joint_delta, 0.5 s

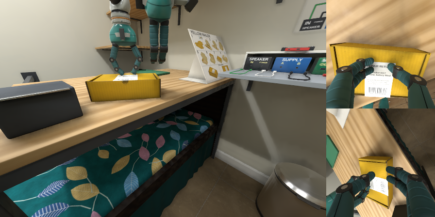R joints 102 34 -54 101 -122 100 69, 556 20 981, 49 8 -87, -86 -15 -50, 24, tips 0 -21 145, 12 20 147, -12 20 146. L joints 125 37 -110 47 -57 79 -48, 661 140 924, 1 0 -100, 22 -98 0, 30, tips 0 24 146, 12 -23 147, -12 -23 147. Torso joints 415. Base. Head 0 25. Camera 191 0 978, 91 0 -42, 0 -100 0

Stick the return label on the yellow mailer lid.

R529612517444640497388499t500501500i500500500m500500500 L497501501499500497496503t500501500i500498500m500498501 T498 B500500500
